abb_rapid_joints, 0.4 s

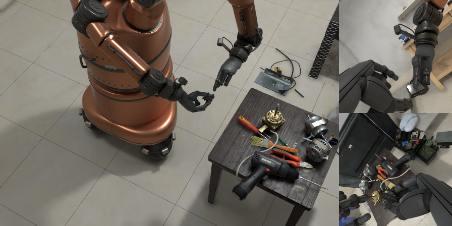R joints -41 101 37 49 0 34 45, 212 486 318, -85 49 -21, 47 49 -74, 7, tips 12 30 104, 19 49 106, 5 50 105, -9 36 47. L joints 76 34 -26 119 -95 -91 18, 177 503 352, 60 -14 -79, -80 -11 -59, 29, tips 13 -11 104, 13 -68 105, 5 -37 63, -8 -34 56. Torso joints 9. Camera 1039 821 1460, -50 -30 -81, -48 88 -2
T_ROB_R: MoveAbsJ [-40.8,100.6,36.7,48.6,-0.3,33.6,45.5], vmax, fine, tool0;
T_ROB_R: g_MoveTo 7.2;
T_ROB_R: Set_thumb [11.7,29.8,104.0];
T_ROB_R: Set_index [19.4,49.4,105.5];
T_ROB_R: Set_middle [4.6,49.7,105.1];
T_ROB_R: Set_ring [-8.5,35.8,46.8];
T_ROB_L: MoveAbsJ [76.0,34.1,-26.5,118.8,-95.2,-91.4,18.4], vmax, fine, tool0;
T_ROB_L: g_MoveTo 28.6;
T_ROB_L: Set_thumb [12.6,-11.1,104.3];
T_ROB_L: Set_index [13.0,-67.8,105.4];
T_ROB_L: Set_middle [5.3,-36.7,62.7];
T_ROB_L: Set_ring [-8.3,-33.7,56.0];
Set_torso [9.3];

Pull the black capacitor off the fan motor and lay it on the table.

T_ROB_R: g_MoveTo 0.0;
T_ROB_R: Set_thumb [18.5,71.0,76.9];
T_ROB_R: Set_index [15.0,21.8,89.6];
T_ROB_R: Set_middle [3.7,27.3,90.2];
T_ROB_L: MoveAbsJ [75.2,33.6,-26.4,119.4,-95.3,-90.5,18.3], vmax, fine, tool0;
T_ROB_L: g_MoveTo 26.1;
T_ROB_L: Set_thumb [12.6,-14.1,104.3];
T_ROB_L: Set_index [13.0,-65.8,105.4];
T_ROB_L: Set_middle [5.3,-36.7,63.0];
T_ROB_L: Set_ring [-8.3,-33.7,55.0];
